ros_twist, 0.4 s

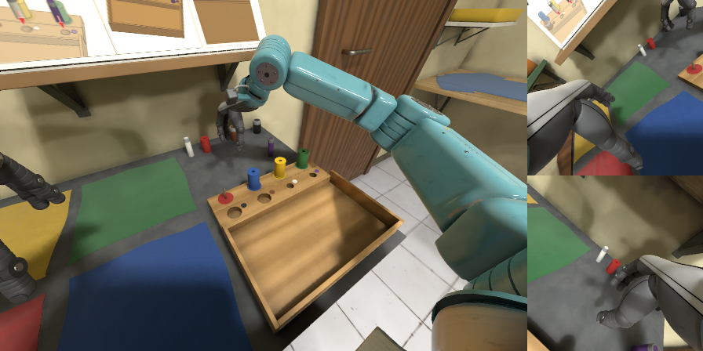R 657 -195 101, -3 15 -99, 99 15 0, 52, tips 15 13 124, 22 80 125, 4 80 125. L 461 105 187, 0 0 -100, -100 0 0, 96, tips 15 12 123, 21 -106 124, 4 -106 125. Base. Head -32 42. Camera 249 -44 360, 63 -39 -67, -53 -85 0

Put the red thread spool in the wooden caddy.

right_twist: {linear: {x: 0.047, y: -0.002, z: -0.018}, angular: {x: 0.18, y: -0.02, z: -0.48}}
right_gripper: {position: 0.052}
right_thumb: {thumb_x: 0.000, thumb_y: 0.000, thumb_z: 0.000}
right_index: {index_x: 0.000, index_y: 0.000, index_z: 0.000}
right_middle: {middle_x: 0.000, middle_y: 0.000, middle_z: 0.000}
left_twist: {linear: {x: 0.000, y: 0.000, z: 0.000}, angular: {x: 0.00, y: 0.00, z: 0.00}}
left_gripper: {position: 0.096}
left_thumb: {thumb_x: 0.000, thumb_y: 0.000, thumb_z: 0.000}
left_index: {index_x: 0.000, index_y: 0.000, index_z: 0.000}
left_middle: {middle_x: 0.000, middle_y: 0.000, middle_z: 0.000}
cmd_vel: {linear: {x: 0.000, y: 0.000}, angular: {z: 0.000}}
head: {pan: 0.00, tilt: 0.00}
